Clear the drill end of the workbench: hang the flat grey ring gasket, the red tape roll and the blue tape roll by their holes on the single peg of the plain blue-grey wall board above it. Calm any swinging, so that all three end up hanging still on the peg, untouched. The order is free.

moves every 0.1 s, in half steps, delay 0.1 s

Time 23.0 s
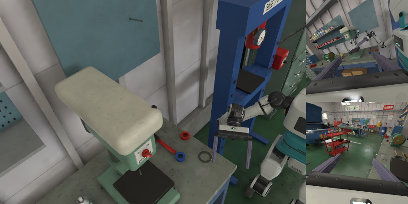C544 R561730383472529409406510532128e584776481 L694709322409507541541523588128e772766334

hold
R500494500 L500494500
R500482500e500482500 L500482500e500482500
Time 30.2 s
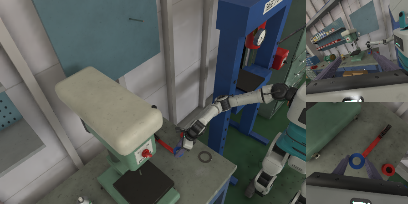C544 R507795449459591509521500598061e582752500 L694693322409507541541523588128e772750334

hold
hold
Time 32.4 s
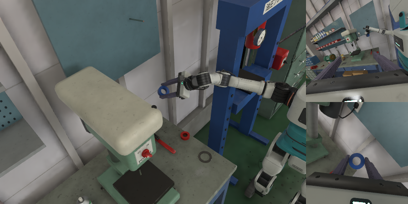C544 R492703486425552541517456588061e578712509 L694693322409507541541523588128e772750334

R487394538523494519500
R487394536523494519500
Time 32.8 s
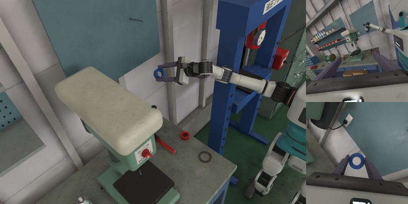C544 R489680495418535545520443580061e579706510 L694693322409507541541523588128e772750334

R489390535525494519500
R489390535525494519500
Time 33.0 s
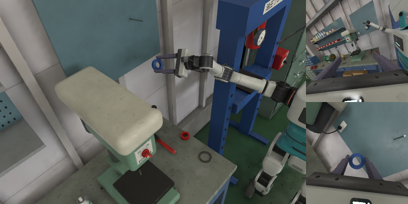C544 R488671498415527546521439576061e580704510 L694693322409507541541523588128e772750334

R489390535524494521500
R489392535526492521500
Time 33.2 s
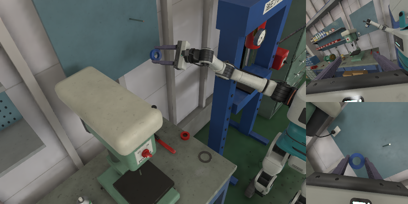C544 R486656503412514546525432569061e581700511 L694693322409507541541523588128e772750334

R490392533527492519500
R492394531525494519500
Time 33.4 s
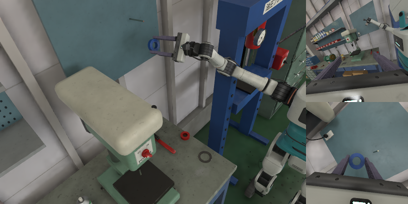C544 R485644507410503544529428563061e583696513 L694693322409507541541523588128e772750334

R493400527525494519500
R495420524521494516500
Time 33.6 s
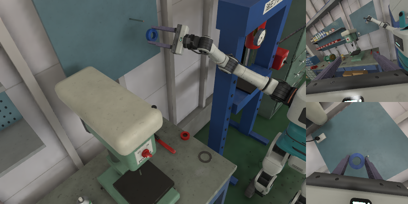C544 R484632510410493542532424557061e585692514 L694693322409507541541523588128e772750334

R497442518514496513500
R498468508507498507500
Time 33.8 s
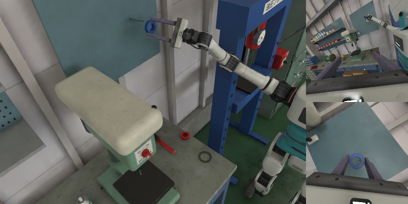C544 R484624513409485539535422552061e587690514 L694693322409507541541523588128e772750334

hold
hold
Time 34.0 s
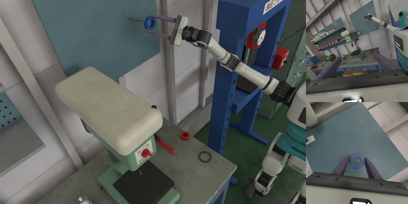C544 R484621513409482539537422551061e587688515 L694693322409507541541523588128e772750334

R498502502500500500500
hold
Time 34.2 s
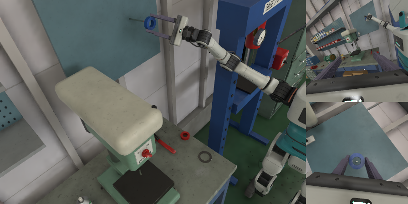C544 R484621513410482539537422551061e587689515 L694693322409507541541523588128e772750334

hold
R491502506498504498500
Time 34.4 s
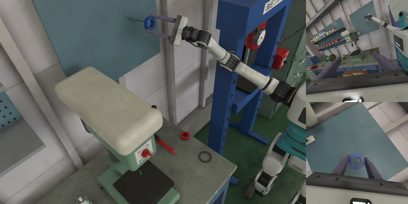C544 R483621513409482539537422550061e587689515 L694693322409507541541523588128e772750334

R481506515497508495500
R474508519497508495500
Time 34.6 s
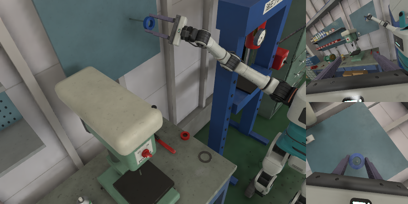C544 R482622514410484541537422550061e587688514 L694693322409507541541523588128e772750334

R473508525
R472508527500502500500
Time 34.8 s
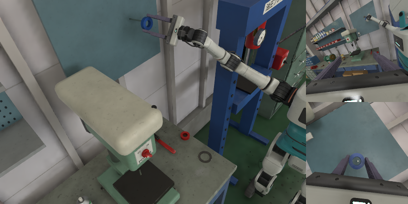C544 R479623517411486543537422550061e587686511 L694693322409507541541523588128e772750334

R472510531
R472510529500500500500e502490490
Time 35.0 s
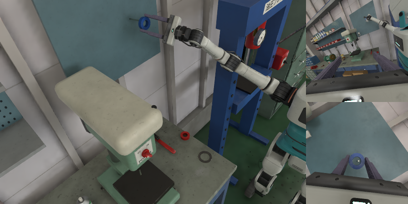C544 R476624520411486544537422550061e587685510 L694693322409507541541523588128e772750334

R472508527e504486489
R477508526e502486490
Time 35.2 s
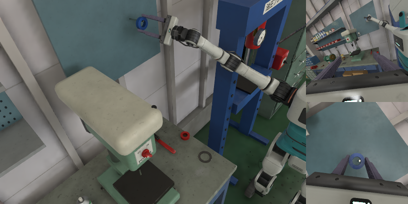C544 R473625523411486544537422550061e587685508 L694693322409507541541523588128e772751334

R477510524e502488490
R482512519
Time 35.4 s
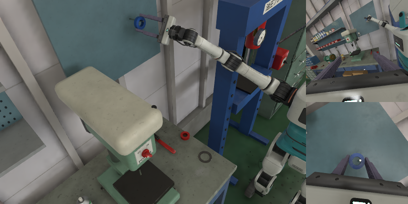C544 R470625526411485544538422550061e587683507 L694693322409507541541523588128e772750334

R488514510498500498526
R493514505
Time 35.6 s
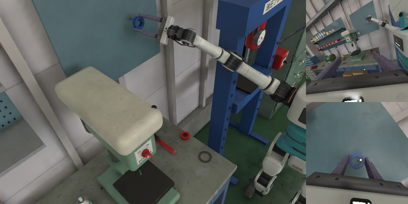C544 R469626528411485543538422550061e587682506 L695693322409507541541523588128e772750334

hold
hold
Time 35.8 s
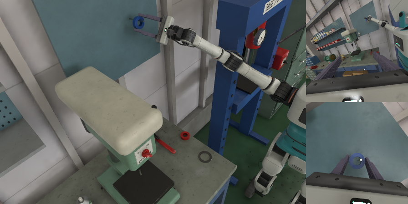C544 R468627528411486544537422550075e587682506 L695693322409507541541523588128e772750334

hold
hold
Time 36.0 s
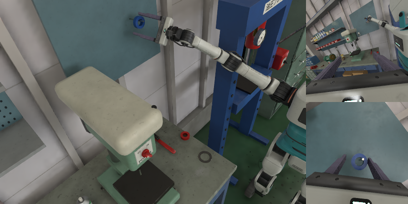C544 R468628528411486544537422550087e587683506 L694693322409507541541523588128e772751334

hold
hold
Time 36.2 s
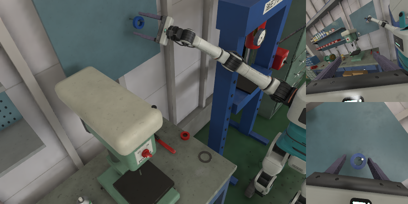C544 R468627528411486544537422550087e587683506 L694693322409507541541523588128e772750334

hold
hold
